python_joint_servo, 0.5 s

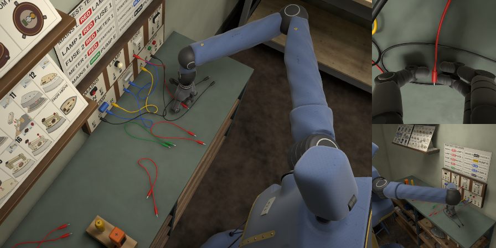R joints 106 71 -124 113 -70 -3 -123, 612 -521 0, 1 1 -100, -29 -96 -1, 17, tips 0 -20 157, 15 21 158, -15 18 158. Torso joints 682. Base. Camera 353 367 1489, 12 -47 -87, -92 -37 7
arm.servo_j([1.851, 1.233, -2.167, 1.965, -1.223, -0.045, -2.145])
arm.gripper.move(0.017)
arm.move_thumb(0.000, -0.020, 0.157)
arm.move_index(0.015, 0.021, 0.158)
arm.move_middle(-0.015, 0.018, 0.158)
torso.move(0.682)
base.move(0.000, 0.000, 0.000)

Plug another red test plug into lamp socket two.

arm.servo_j([1.844, 1.233, -2.169, 1.960, -1.214, -0.045, -2.150])
arm.gripper.move(0.026)
arm.move_thumb(0.000, -0.025, 0.160)
arm.move_index(0.015, 0.023, 0.163)
arm.move_middle(-0.015, 0.025, 0.162)
